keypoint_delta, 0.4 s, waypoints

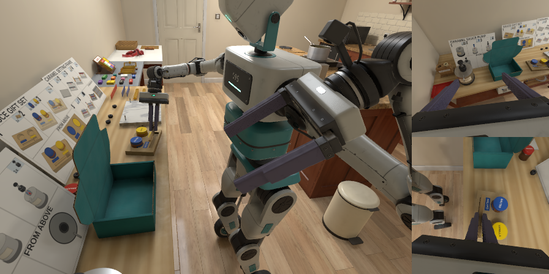R -227 526 886, -2 87 -49, -100 -1 2, 11. L 62 216 293, -78 63 0, -4 -5 100, 128. Base. Camera 1450, 2 54 84, 100 -4 0

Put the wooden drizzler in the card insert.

R502504501490501502511501501 L500500500 B500500500
